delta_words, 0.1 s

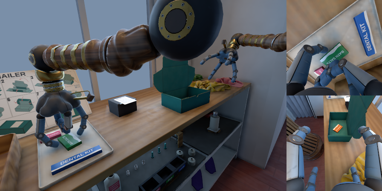R 474 132 855, -62 67 -40, 2 52 85, 195, tips 0 -110 178, 110 0 179, 0 109 179, -109 0 179. L -299 275 422, 1 100 0, 78 -1 -63, 0, tips 0 -33 115, 42 0 179, 0 8 144, -42 0 179. Base. Camera 305, -2 30 95, 100 6 0

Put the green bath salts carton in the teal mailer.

R right 0 tipaway 0t500500500i500500500m500501500r500500500 L right 1 down 4 near 1 tipleft 1t500499505i500500500m500504495r500500500 B500500500
